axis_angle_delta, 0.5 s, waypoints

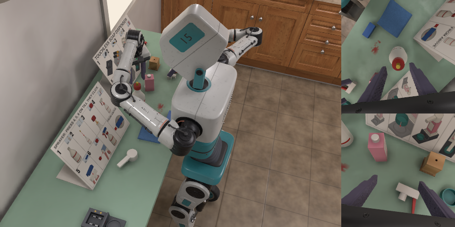R 349 -409 92, 46 23 -86, 36 -93 -6, 106. L 416 -120 239, 0 0 -100, 63 78 0, 58. Base. Camera -166 994 1457, 22 -61 -76, -93 -37 3

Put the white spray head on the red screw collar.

right position: -2.2 -3.8 -2.2; rotation: -0.23 0.18 -0.96 18.1
left position: 0.0 0.0 0.0; rotation: -0.33 -0.32 0.89 0.8
base: 0.0 0.0 0.0
